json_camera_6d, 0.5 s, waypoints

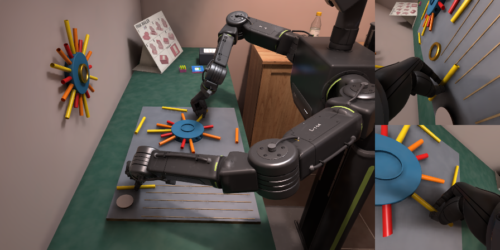R 58 -41 1166, 23 86 46, -86 -5 51, 0, tips 13 29 104, 14 47 106, 6 37 55, -9 35 50, -18 34 45. L -154 183 834, -35 80 49, 8 54 -83, 0, tips 13 -31 105, 13 -48 106, 5 -37 57, -8 -33 51, -18 -33 46. Base. Camera 635, 0 -84 -55
{"right": {"position": [0.058, -0.041, 1.166], "rotation": [-0.458, 0.512, -0.727, -0.860, -0.048, 0.508], "gripper": 0.000, "thumb": [0.013, 0.029, 0.104], "index": [0.014, 0.047, 0.106], "middle": [0.006, 0.037, 0.055], "ring": [-0.009, 0.035, 0.050], "little": [-0.018, 0.034, 0.045]}, "left": {"position": [-0.154, 0.183, 0.834], "rotation": [0.934, 0.252, 0.252, 0.078, 0.545, -0.835], "gripper": 0.000, "thumb": [0.013, -0.031, 0.105], "index": [0.013, -0.048, 0.106], "middle": [0.005, -0.037, 0.057], "ring": [-0.008, -0.033, 0.051], "little": [-0.018, -0.033, 0.046]}, "base": [0.000, 0.000, 0.000]}

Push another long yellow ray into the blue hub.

{"right": {"position": [0.056, -0.037, 1.159], "rotation": [-0.485, 0.511, -0.709, -0.843, -0.059, 0.534], "gripper": 0.000, "thumb": [0.014, 0.035, 0.102], "index": [0.015, 0.042, 0.104], "middle": [0.006, 0.037, 0.056], "ring": [-0.008, 0.034, 0.050], "little": [-0.018, 0.034, 0.045]}, "left": {"position": [-0.154, 0.185, 0.834], "rotation": [0.938, 0.249, 0.243, 0.069, 0.549, -0.833], "gripper": 0.000, "thumb": [0.014, -0.039, 0.103], "index": [0.015, -0.040, 0.104], "middle": [0.005, -0.037, 0.056], "ring": [-0.008, -0.033, 0.051], "little": [-0.018, -0.033, 0.046]}, "base": [0.000, 0.000, 0.000]}
